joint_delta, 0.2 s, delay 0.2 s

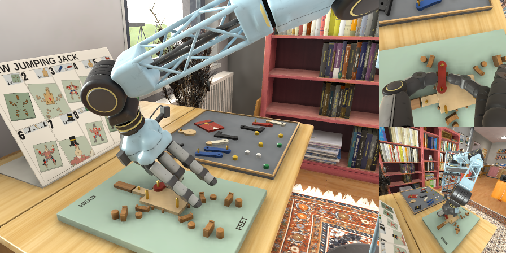R joints -22 83 -53 58 40 82 -142, 812 -57 47, -42 -20 -88, -52 85 5, 19, tips 0 -23 158, 30 123 159, 0 20 161, -30 122 160. Torso joints 661. Base. Camera 931 579 421, -25 -90 -35, -96 28 -1

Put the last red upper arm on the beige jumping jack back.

R459426472703531404478499t500501500i500499500m500500499r500502498 T501 B500500500
